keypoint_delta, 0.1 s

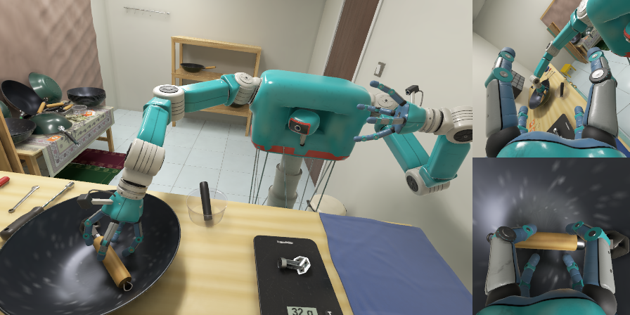R -230 459 368, -30 87 -40, -12 38 92, 62, tips 0 -38 123, 38 0 123, 0 38 123, -38 0 123. L 360 160 602, -96 7 29, 29 4 96, 126, tips 0 73 123, 73 0 123, 0 -73 123, -73 0 123. Camera 498, 6 48 87, 99 -12 0

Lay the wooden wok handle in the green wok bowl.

R505470509499501503500498495t500500500i501500500m500500500r499500500 L500500500500500500500500500
